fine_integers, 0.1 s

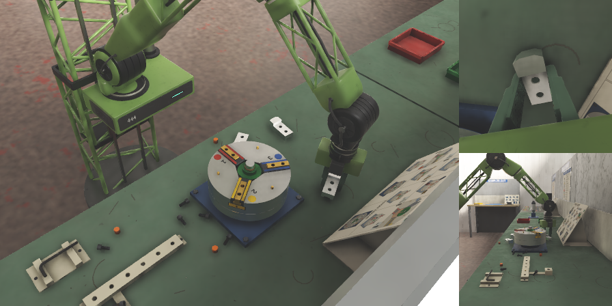R 879 101 12, 0 0 -100, 93 36 0, 32. Base. Camera 1163 -586 838, -48 50 -72, 70 71 2
87889,10084,1186,-17771,-25894,-1,3159,0,0,0

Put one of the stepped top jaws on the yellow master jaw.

87889,10084,2986,-17771,-25899,-8,0,-1,18,3
